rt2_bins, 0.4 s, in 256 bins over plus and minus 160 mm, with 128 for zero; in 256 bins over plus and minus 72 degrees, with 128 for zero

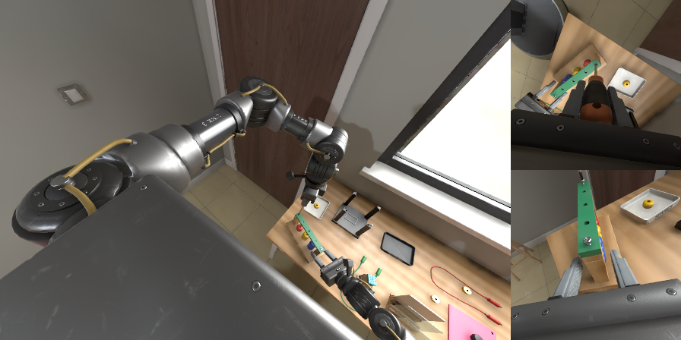R 413 -72 75, 43 77 -47, 87 -49 0, 44. L 494 73 266, 0 -1 -100, 98 18 0, 32. Base. Camera 110 44 869, 50 36 -78, 59 -81 0

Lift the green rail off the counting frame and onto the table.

0 126 125 130 128 128 128 160 128 128 132 128 128 128 255 128 128 128
